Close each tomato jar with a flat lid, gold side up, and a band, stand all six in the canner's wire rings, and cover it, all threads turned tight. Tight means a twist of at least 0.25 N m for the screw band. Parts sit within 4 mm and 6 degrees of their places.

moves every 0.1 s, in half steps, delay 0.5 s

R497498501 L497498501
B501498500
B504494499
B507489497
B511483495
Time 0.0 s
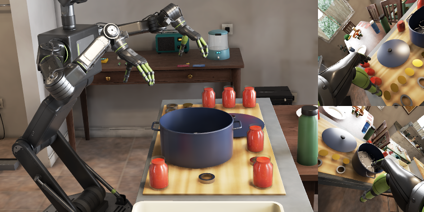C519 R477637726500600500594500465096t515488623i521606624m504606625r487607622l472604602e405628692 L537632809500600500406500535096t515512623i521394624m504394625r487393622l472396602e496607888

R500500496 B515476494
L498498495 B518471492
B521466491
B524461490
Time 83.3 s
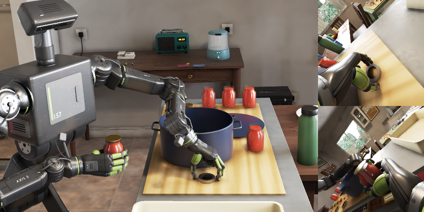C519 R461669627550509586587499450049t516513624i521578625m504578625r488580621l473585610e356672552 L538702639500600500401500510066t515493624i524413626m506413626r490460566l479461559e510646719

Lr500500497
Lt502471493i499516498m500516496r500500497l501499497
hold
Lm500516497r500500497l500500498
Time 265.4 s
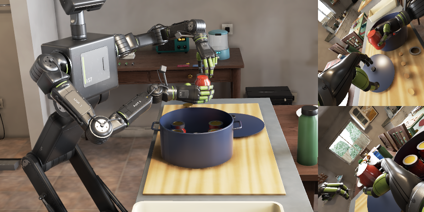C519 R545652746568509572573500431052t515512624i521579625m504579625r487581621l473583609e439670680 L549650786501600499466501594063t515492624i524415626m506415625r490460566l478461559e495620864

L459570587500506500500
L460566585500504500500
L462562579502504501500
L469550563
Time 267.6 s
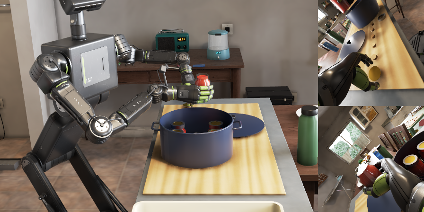C519 R545652746568509572573500431052t516512624i520579625m504579625r487581621l472583610e439670680 L531699834500600499475501597063t515492624i524415626m506415625r490460566l478461559e455643872

hold
Li500504500m500505500
Lt500496500i500505500m500505500
Lt500496500i500505500
Lt500499500i500501500m500501500
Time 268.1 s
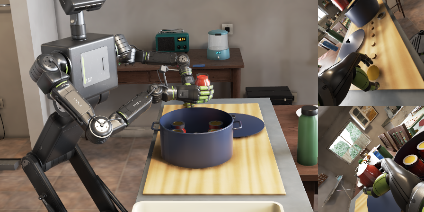C519 R545652746568509572573500431052t515512624i520579625m504579625r487581621l472583609e439670680 L531701834500600499474501597062t515492624i524415626m506415625r490460566l478461559e456644871

Lt500499500i500500499m500501500r500500499
Ll501500499
Li500501500r500500498
hold
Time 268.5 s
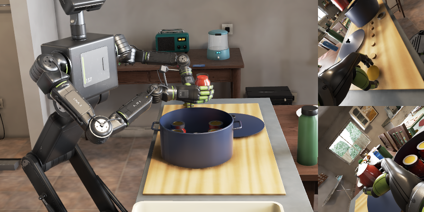C519 R545652746568509572573500431052t515512624i520579625m504579625r487581621l472583609e439670680 L531701834500600499474501597050t515486624i524421626m506422625r490460566l478461559e455644871

hold
Lt500498500m500501500
hold
hold
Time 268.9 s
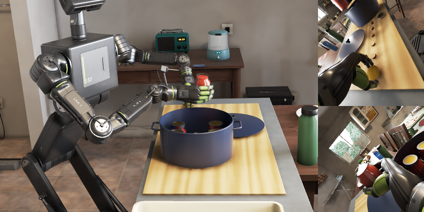C519 R545652746568509572573500431052t515512624i520579625m504579625r487581621l472583609e439670680 L531701834500600499474501597048t515485625i524422625m506423625r490460566l479461559e455644871

L499478493
L501456483500502500500
L504436460e516488503
L505424437500502500500e525488502
L508416421500504500500e540480502
L509414413500506500500e552476500
L509414408e562472496
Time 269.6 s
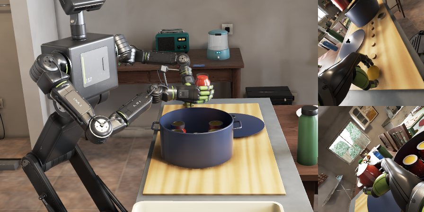C519 R545652746568509572573500431052t515512624i520579625m504579625r487581621l472583609e439670680 L531700834500600499474501597048t515485625i524422625m506423626r490460564l479461558e455643872

L509414408500504500500e570468493
L509414408500506500500e580464486
L509416408500506500500e582460481
L509416408500506500500
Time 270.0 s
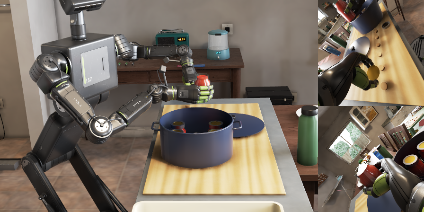C519 R545652746568509572573500431052t515512624i520579625m504579625r487581621l472583609e439670680 L533685822500600499476501597048t515485625i524422625m506423626r490460564l479461558e461640872

L509414408500506500500
L508414410498506499500
L508414410498504499500
L508416410500504500500
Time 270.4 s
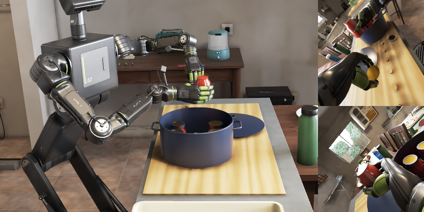C519 R545652746568509572573500431052t515512624i520579625m504579625r487581621l472583609e439671680 L536666802500600499480501598048t515485625i524422625m506423626r490460564l479461558e476633871

L507416407500506500500
L508418405500506500500
L508428404500504500500e554430425
L510456400498504499500e542434427
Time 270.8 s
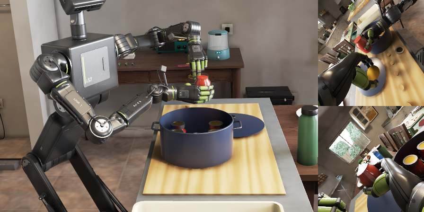C519 R545652746568509572573500431052t515512624i520579625m504579625r487581621l472583609e439670680 L538648783500600499485501599048t515485625i524422625m506423626r490460564l479461558e494621864

L508488405498504499500e536454431
L504522439
L500542474
L499532497
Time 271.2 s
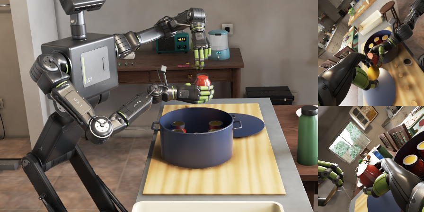C519 R545652746568509572573500431052t515512624i520579625m504579625r487581621l472583609e439670680 L541631763499600500489500599048t515485625i524422625m506423626r490460564l479461558e510606850

L497510503
hold
hold
hold
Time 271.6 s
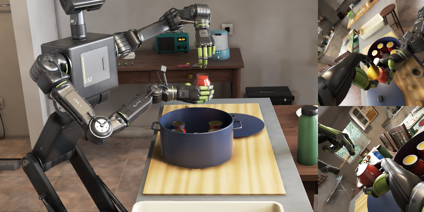C519 R545652746568509572573500431052t515512624i520579625m504579625r487581621l472583609e439670680 L543627744499600500492500600048t515485625i524422625m506423626r490460564l479461558e518596836

Rl500498500
hold
hold
hold
